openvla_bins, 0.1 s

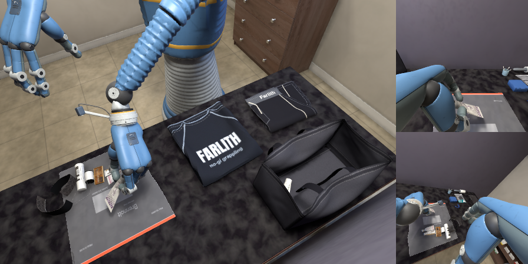R -447 -200 713, 7 56 83, -31 80 -52, 154, tips 26 -17 196, 37 167 199, 7 168 200, -22 168 194. L -272 182 773, -34 77 53, -65 -61 46, 7, tips 30 -51 176, 32 -96 179, 11 -72 102, -19 -69 90. Camera 854, -6 -56 -83

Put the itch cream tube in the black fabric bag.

128 128 128 128 128 128 255 128 128 128 128 128 128 128 128 128 128 128 128 142 122 123 128 128 128 0 128 127 128 128 129 128 128 128 128 128 128 128
